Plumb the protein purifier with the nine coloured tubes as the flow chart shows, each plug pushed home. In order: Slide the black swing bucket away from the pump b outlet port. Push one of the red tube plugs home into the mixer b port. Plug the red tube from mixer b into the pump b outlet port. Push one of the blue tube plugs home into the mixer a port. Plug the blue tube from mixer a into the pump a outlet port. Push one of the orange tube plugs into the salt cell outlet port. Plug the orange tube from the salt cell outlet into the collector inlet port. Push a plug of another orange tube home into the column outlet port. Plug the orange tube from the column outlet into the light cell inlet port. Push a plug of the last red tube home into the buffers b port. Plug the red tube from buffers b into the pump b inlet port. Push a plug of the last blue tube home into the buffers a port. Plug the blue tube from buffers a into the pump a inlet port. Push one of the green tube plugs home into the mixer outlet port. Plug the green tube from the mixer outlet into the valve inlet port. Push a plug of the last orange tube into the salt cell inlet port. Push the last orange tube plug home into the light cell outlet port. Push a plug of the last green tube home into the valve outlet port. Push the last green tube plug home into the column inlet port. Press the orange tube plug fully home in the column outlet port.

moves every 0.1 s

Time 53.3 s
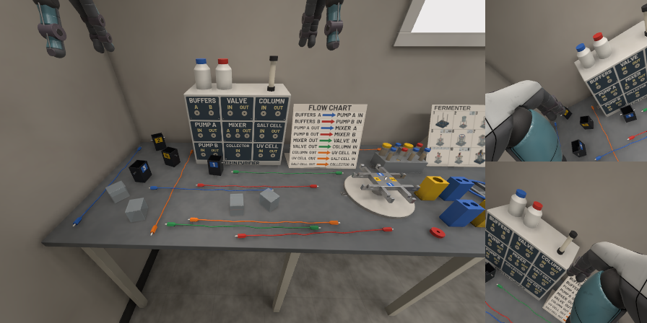C535 R540502369500600500492500600119t521486652i530630654m506630655e633501295 L421505355500600500508500400119t521514652i530370654m506370654e357531284

hold
Li499500500m500502500
Li497500500m500524498
Li494500500m500554482
Li493500499m502567454
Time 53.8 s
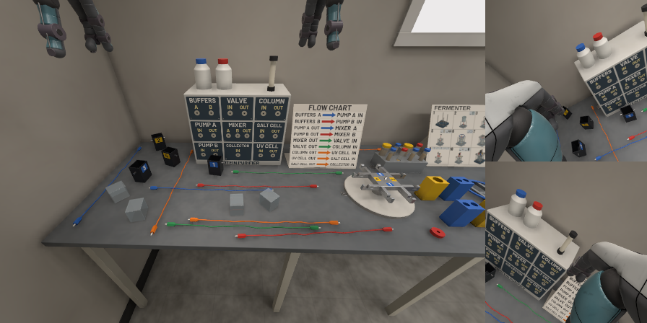C535 R540502369500600500492500600119t521486652i530630654m506630655e633501295 L421505355500600499508499400110t521514652i527370653m506397651e357531284

Lm503549448
Lm502522462
hold
Lm500502492
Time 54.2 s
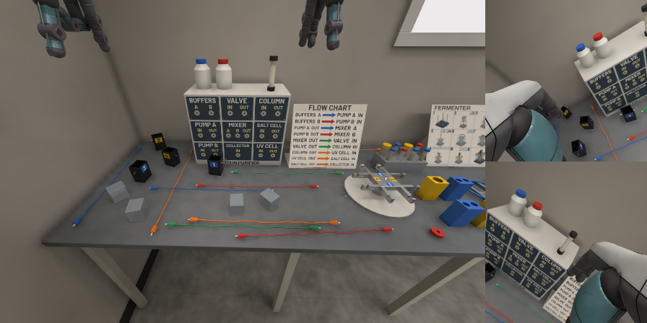C535 R540502369500600500492500600119t521486652i530630654m506630655e633501295 L421505355500600499508499400083t521514652i522374654m508446598e357531284

Lm500500494
Ri499500500m500498500
Ri497500500m500476498
Ri494500500m501446482
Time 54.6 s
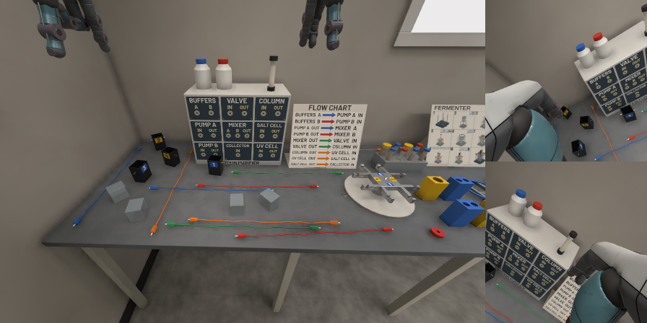C535 R540502369500600500492500600116t521486652i528629654m506616654e633501295 L421505355500600499508499400083t521514652i522374654m508446593e357531284

Ri493500499m502433454
Rm502451448
Rm502478462
hold
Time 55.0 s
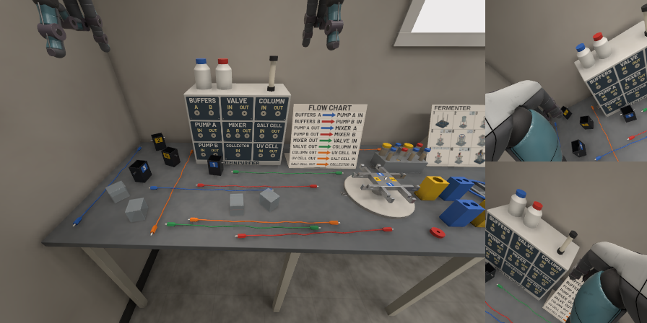C535 R540502369500600500492500600084t521486652i522626654m508556602e633501295 L421505355500600499508499400083t521514652i522374654m508446593e357531284

Rm501498492
Rm500500494
R500497499m500500496e497507507 L500497500
R499489499e492515517 L500489499e501490499
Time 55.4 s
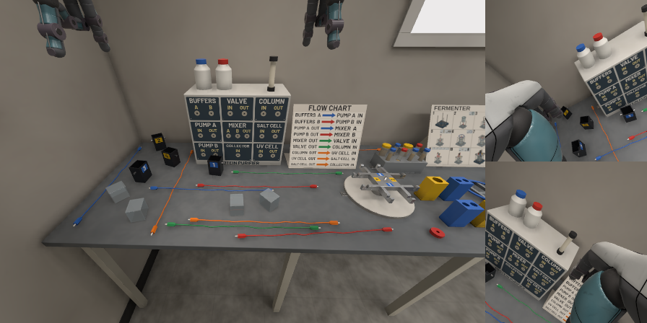C535 R540502369500600500492500600084t521486652i522625654m509554593e632503296 L421504355500600499508499400083t521514652i522374654m508446593e357532284

R499480499e487515523 L500479498501500500500e502482499
R500474499e483509523 L500473499e503476499
R500472499e482504520 L500471499e504474500
R499475500500500499500e482502517 L500474499e504476499
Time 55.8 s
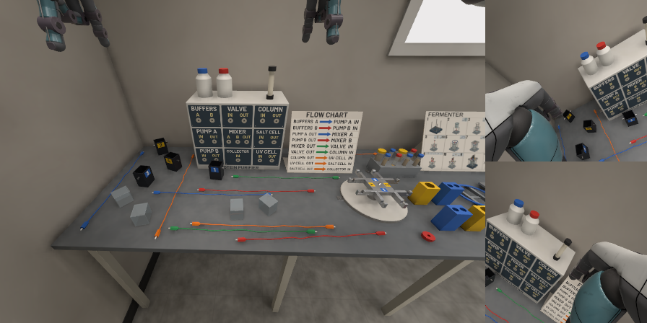C535 R540499371499600501492499600084t521486652i522625654m509554593e626517307 L421502357500600500508500400083t521514652i522374654m508446593e358532287

R499479501e482501515 L500478500e503480499
R499486502e484504513 L500485502e501483497
R499496503499500499500e486510512 L500495503499500500500e500490497
R499502502e490510508 L500502503
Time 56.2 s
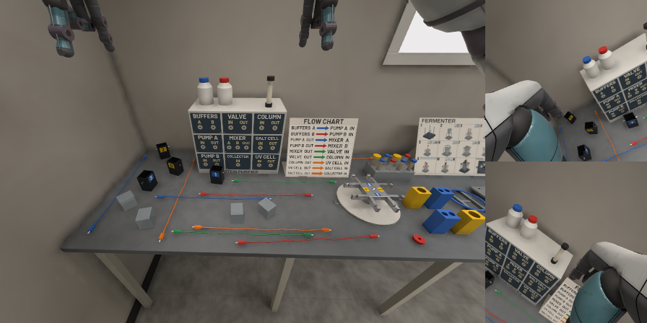C535 R540502374499600501492499600084t521486652i522625654m509554593e619526315 L421505360500600500508500400083t521514652i522374654m508446593e359533288

Re494507505
R500498500500500500500
R500500499
Lt500499500i499501500
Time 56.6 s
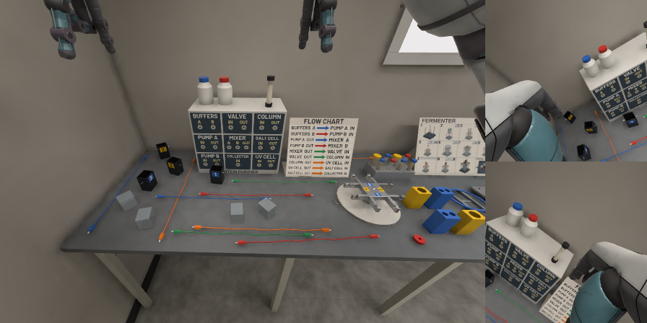C535 R540503374500600500492500600084t521486652i522625654m509554593e617529316 L421506360500600499508499400083t521514652i522375654m508446593e359533288

L501492501499500499500t500496501i499505500
L503485506498500498500t500493501i500507500e506484504
L509494518495499495500t500491501i500507499e505480502
L515513531492499490500t500490501i500506499e503485501
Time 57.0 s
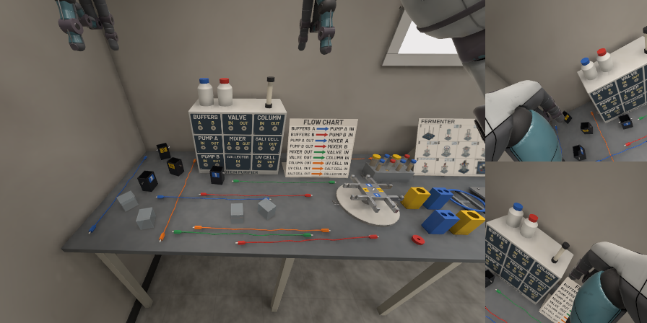C535 R540504374500600500492500600084t521486652i522625654m509554593e617529317 L424504365506600494508493401069t522505653i522385655m508446593e361529290

Re498503502 L518529538489499487500t500489500i500507499e503490501
L518533540488498486500t500489500i500508500e504489503
L518531540489498486500t500489500i500510496e508495507
L518535538489498486500t500491498i501511490
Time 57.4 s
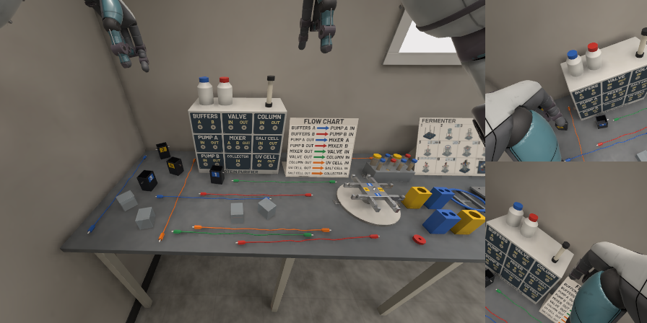C535 R540504374500600500492500600084t521486652i522625654m509554593e617529317 L431515379522595479508476403053t522493653i522395654m508446593e364524291

L519534538489498486500t500490493i502510486
L519535539489498486500t502489486i503509485
L518536539489498486500t502489482i502509490
L518536539489498487500t502492486i502509495
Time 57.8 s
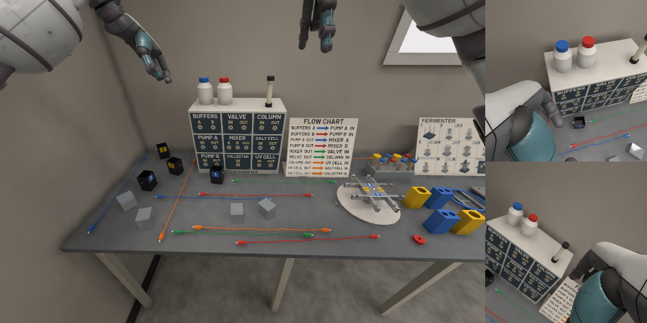C535 R540503374500600500492500600084t521486652i522625654m509554593e617529317 L441531396544581462503457410029t524477637i525410636m508446593e374532302

L518535538489498487500t500493493i501510499
L519534536489498487500t500492498i501510500e533513524
L517531533490498488500t500491500i501505500e532509521
L515526528492498490500i500505500
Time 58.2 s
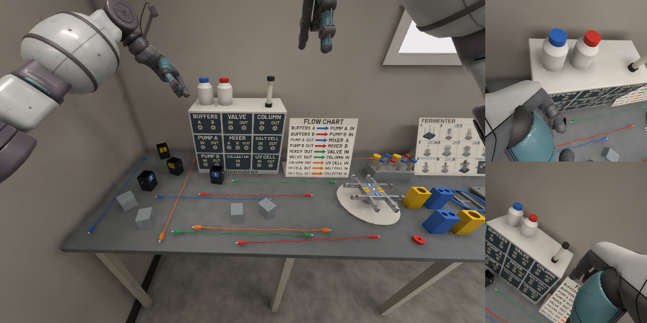C535 R540504374500600500492500600084t521486652i522625654m509554593e617529317 L449545411558565451495442418015t524468634i526420636m508446593e388538312

L509518518495498494500t500494500i500503500
L504507507t500499500i500501500
Lt500496497i501508496m500500498
Lt500502500i500501500m500500501
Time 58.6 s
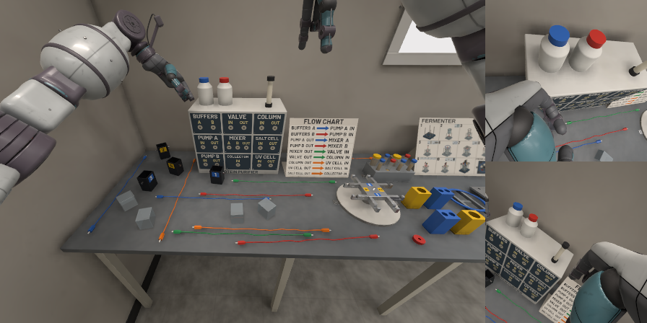C535 R540504374500600500492500600084t521486652i522625654m509554593e617529317 L451548414561561450494440420008t524463632i527425634m508446592e394539315

Lt500498500m500500501
Lt500497500i500501500m500500501
Lt501488496i502510495m500500497
L500501501t500499500i500499500m501500500
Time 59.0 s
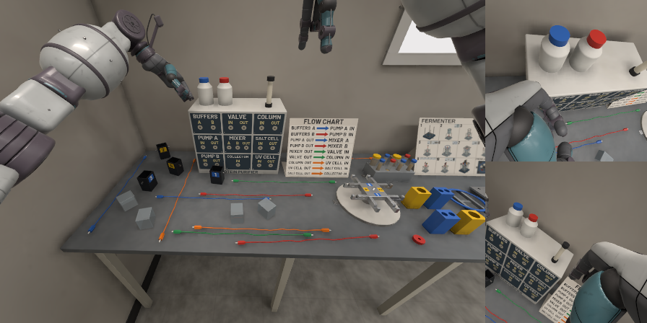C535 R540504374500600500492500600084t521486652i522625654m509554593e617529317 L451548414561561450494440420000t525457631i528430632m508446591e393539315

L500500501t500501501m500500501
hold
hold
hold
B500501502
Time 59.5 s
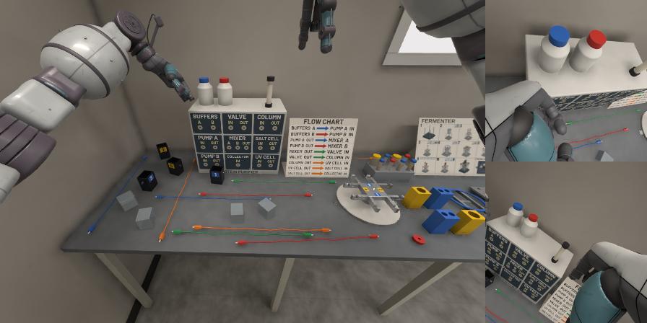C535 R540504374500600500492500600084t521486652i522625654m509554593e617529317 L451548414561561450494440420006t524461633i526423635m508446593e393539315

B501503514
B502506532
B503510548
L493501500500500499500 B504512555
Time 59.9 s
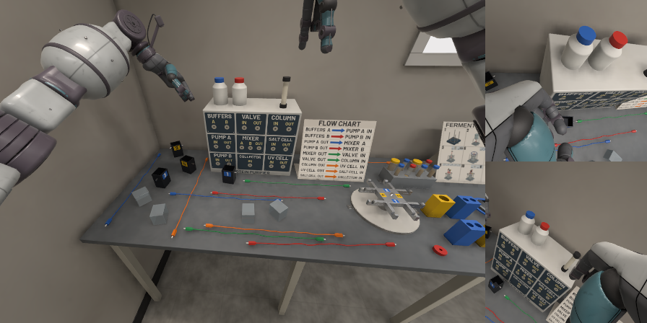C535 R540504374499600500492500600084t521486652i522625654m509554593e612529319 L451548414560562450495440420006t524461633i527423635m508446593e389539313

B504511551
B502508538
B501504518
hold
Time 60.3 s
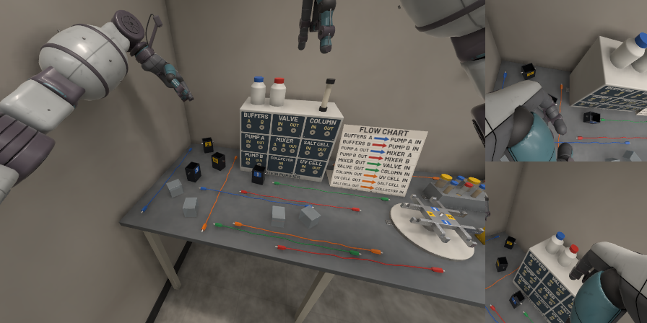C535 R540504374501600500492500600084t521486652i522625654m509554593e618529317 L451548414562561450494440420006t524461633i526423635m508446593e395539314

L509498499
hold
hold
hold
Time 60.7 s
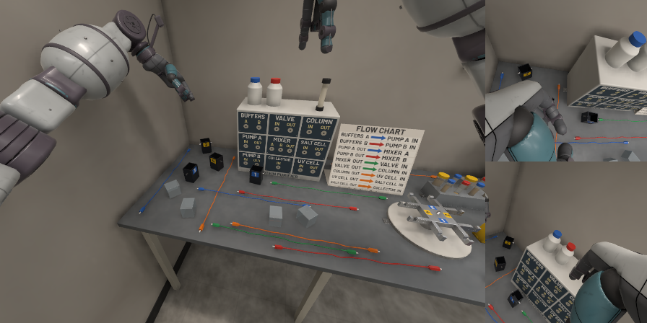C535 R540504374499600500492500600084t521486652i522625654m509554593e616529317 L451548414561562450494440420006t524461633i527423635m508446593e393539315

hold
hold
hold
hold
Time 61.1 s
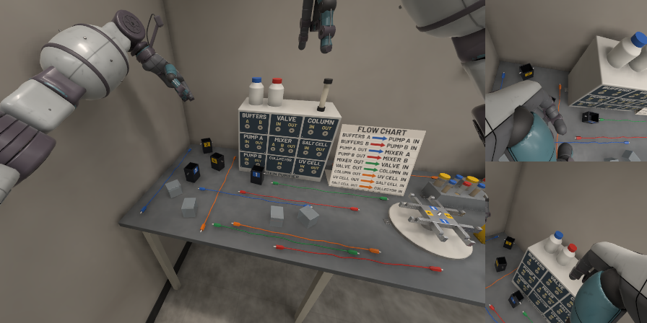C535 R540504374500600500492500600084t521486652i522625654m509554593e617529317 L451548414561561450494440420006t524461633i527423635m508446593e393539315

hold
R497495502501499499500t500503501i499496501e500493499
R495493504502497499500t500506501i499493500e502489497
R493512508504494497500t500509501i500495500e515493489
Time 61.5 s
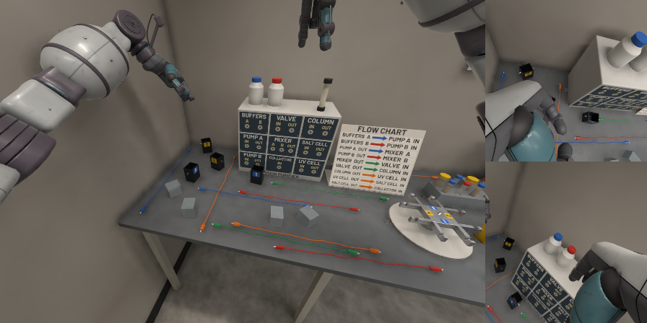C535 R539502375501600501490499600079t522489653i521621655m509554593e617527316 L451548414561561450494440420006t524461633i527423635m508446593e394539315

R491537511506491496500t500510500i500498499e527497481
R491552513507489495500t500505500i500497500e528507481
R491553513507488496500t500505500i500496500e520520488
R489554513507488496500t500505501i500494501m500500499e514529493
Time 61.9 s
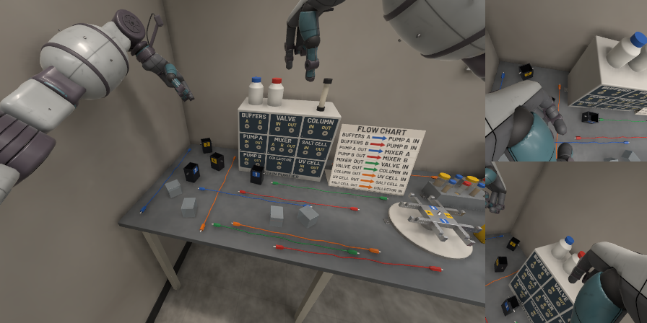C535 R535520381507599511475491596067t522498653i521616655m509554593e627529310 L451547414561561450494441420006t524461633i527423635m508446593e393539315

R488555512507488495500t500516501i501485501m500500497e511534495
R488552512508488495500t500502500i500499500m500501500e508537496
R489553512508488495500t500509500i500492500m500500498
R490554512507488495500t499493499i499508499m500500502
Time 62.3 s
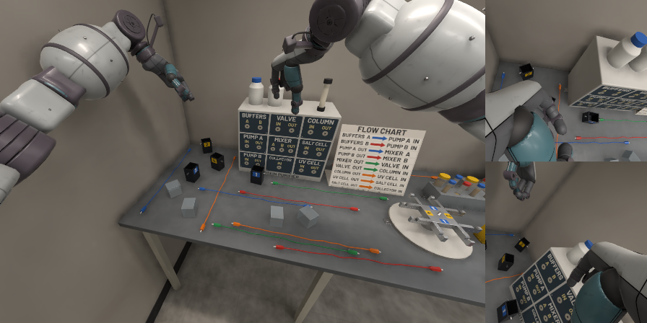C535 R530543386512596524458483589055t522507654i522609655m509555592e630544309 L451548414561561450494440420006t524461633i527423635m508446593e394539315

R490553512507489495500
R490552512507489496500e507526492
R490552512507488496500t500497500e507525491
R490552511508488495500e505525492
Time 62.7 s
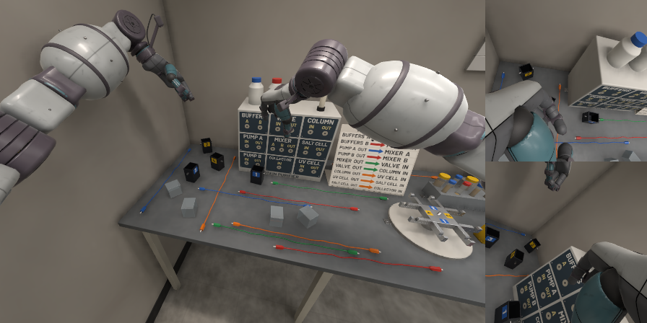C535 R526564392514592535442478579063t521502653i521614655m509554593e632555306 L451548414561561450494440420006t524461633i526423635m508446593e394539315

R490553511508488495500e503525493
R490553512507488495500e502525493
R490553513507488495500e500524494
R490553512508489495500e500524494
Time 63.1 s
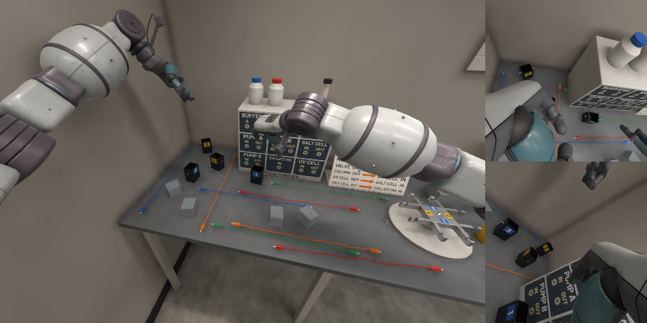C535 R522584397514588546429476567063t521501653i521614655m509554593e633565303 L451548414561561450494440420006t524461633i527423635m508446593e393539315

R491554512508489495500e499524494
R491553513507488495500
R491551513507488495500
R493551514507489495500
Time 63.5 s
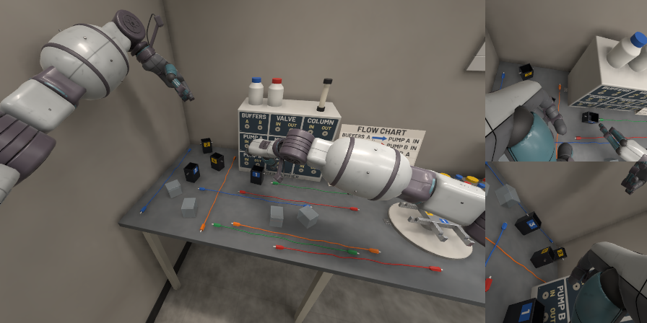C535 R517609403511580559416476549063t521501653i521614655m509554593e631575301 L451548414561561450494440420006t524461633i527423635m508446593e393539315

R495547516507490496500
R498538516505492497500e494511501
R500528516e494506503
R501520513501498500500
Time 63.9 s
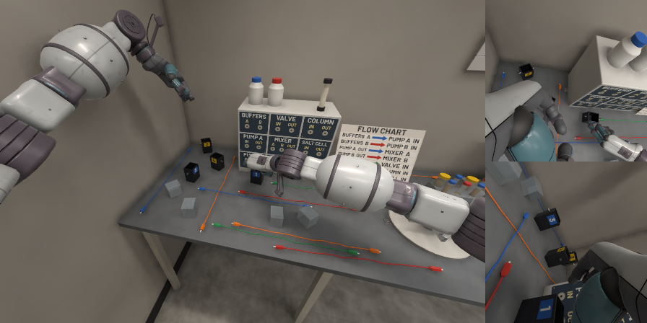C535 R516624409508575565410477538063t521501653i521614655m509554593e629581302 L451548414561561450494440420006t524461633i527423635m508446593e393539315

R501515510
R501508506
hold
hold
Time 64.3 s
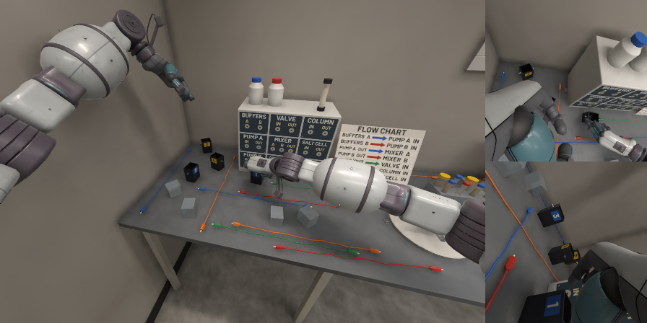C535 R516629413507575566410476537063t521501653i521614655m509554593e627582302 L451548414561561450494440420006t524461633i527423635m508446593e393539315

hold
hold
R492504496498500493500
R486509493495499486500t500501500i500499500
R489512500494498485500t500503500i500497500m500500499
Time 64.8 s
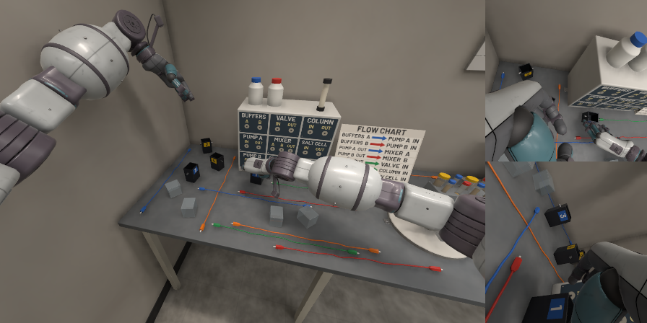C535 R513631412514576563408486537063t521501653i521614655m509554593e623580306 L451548414561561450494440420006t524461633i527423635m508446593e393539315

R499514510495498487500t501508501i501493501m500500497
R504514514497499492500t500502500i500498500m500499500
R505512512t500503500i500497500m500500501
R504508508t500502499i500498499
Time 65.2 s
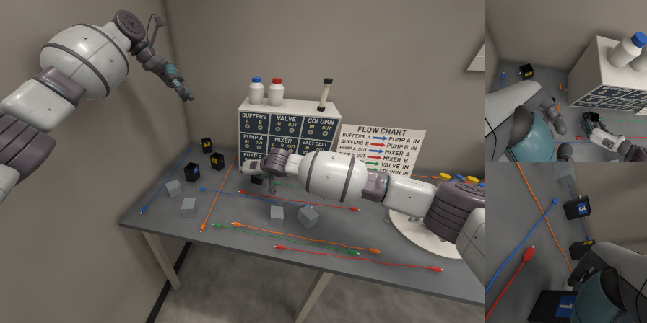C535 R514636415523576560406500535056t522506654i521610655m509554592e618578311 L451548414561561450494440420006t524461633i527423635m508446593e394539315

R503506505500500500500
Ri500498500
Rt500501500
Rt500502500i500497500
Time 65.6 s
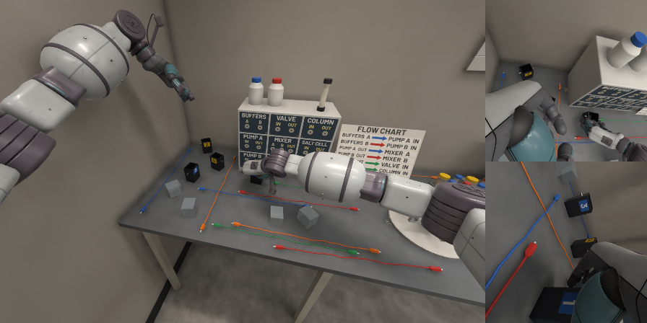C535 R515638417523576560406500535052t522508653i521607655m509554593e618578311 L451548414561561450494440420006t524461633i527423635m508446593e394539315

Rt500504499i500495496
Rt500506496i500495495
Rt500506493i501495492
Rt500504493i501496492
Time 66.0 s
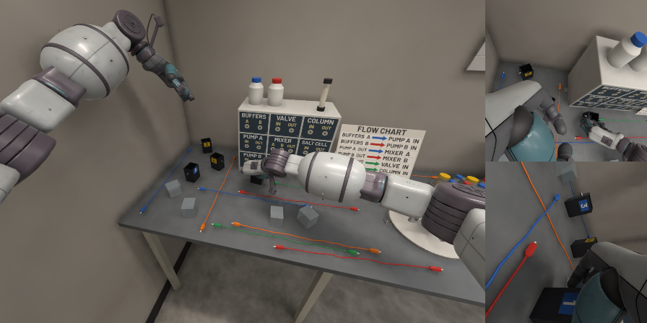C535 R515638417523577560406500535042t522515649i522600649m509554593e618578311 L451548414561561450494440420006t524461633i527423635m508446593e393539315

Ri501496492
Rt501503494i501496492
Rt502506490i502496492
Ri502496494
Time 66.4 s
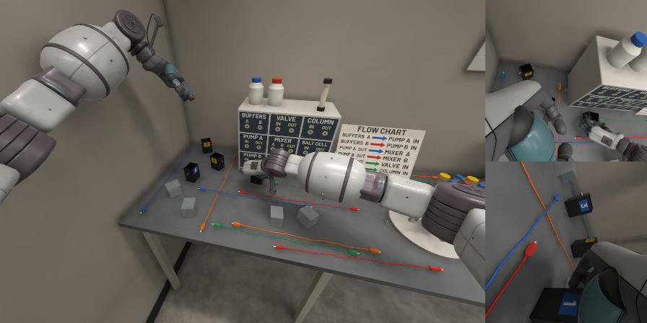C535 R515638417523577560406500535035t523519641i524595638m509554593e618578311 L451548414561561450494440420006t524461633i527423635m508446593e393539315

Rt500503500i500498501
Rt499504504i500495502m500500497
Rt499509504i500491501m500499496
Rt500511500i501489498
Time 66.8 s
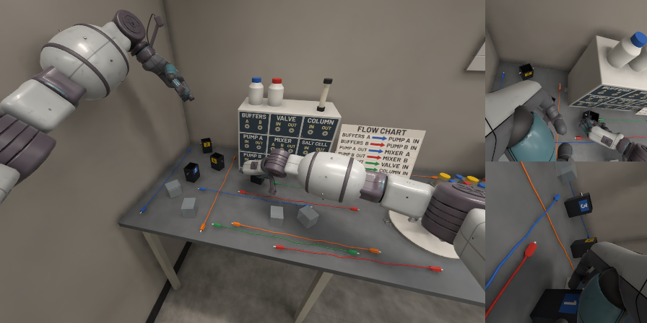C535 R515638417523576560406500535032t523522641i524593639m509555591e618578311 L451548414561561450494440420006t524461633i527423635m508446593e394539315

R500498501t501511497i502489495m500500496
R500496501m500500496
Ri502488495m500500496
R500498499t500510497m500500496
